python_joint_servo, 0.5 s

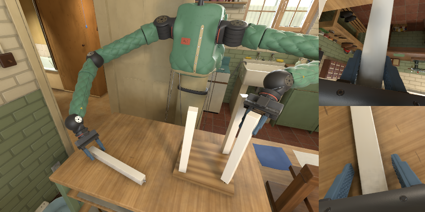R joints 59 47 -85 75 -64 50 -77, 845 -275 24, 6 64 -77, 100 -9 0, 66. L joints 70 80 -80 126 52 -40 39, 721 373 353, 71 -30 -64, 39 92 0, 36. Torso joints 930. Camera 1242 252 700, -78 -34 -53, -41 91 3
right.servo_j([1.027, 0.820, -1.476, 1.315, -1.119, 0.877, -1.348])
right.gripper.move(0.066)
left.servo_j([1.222, 1.395, -1.402, 2.207, 0.906, -0.698, 0.680])
left.gripper.move(0.036)
torso.move(0.930)

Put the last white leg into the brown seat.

right.servo_j([1.022, 0.815, -1.474, 1.308, -1.118, 0.875, -1.356])
right.gripper.move(0.026)
left.servo_j([1.222, 1.395, -1.401, 2.207, 0.905, -0.697, 0.681])
left.gripper.move(0.000)
